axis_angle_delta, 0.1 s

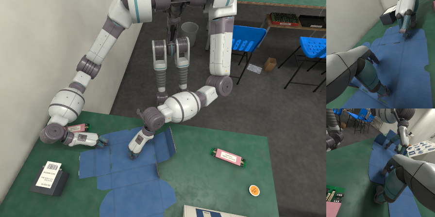R 539 -531 3, 2 11 -99, 20 97 11, 27, tips 24 25 133, 24 92 135, 9 54 93. L 608 -297 21, 1 0 -100, -67 74 0, 70, tips 21 4 153, 21 -119 155, 8 -55 93. Base. Camera 897 -195 930, -50 6 -86, 15 99 -2

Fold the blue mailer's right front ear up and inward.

right position: 0.0 0.5 -0.8; rotation: -0.92 0.04 -0.38 0.1; gripper: 2.7; thumb: 0.0 0.0 0.0; index: 0.0 0.0 0.0; middle: 0.0 0.0 0.0
left position: 0.0 0.2 -1.7; rotation: 0.81 0.58 0.09 0.5; thumb: 0.0 0.0 0.0; index: 0.0 0.0 0.0; middle: 0.0 0.1 -0.1
base: 0.0 0.0 0.0
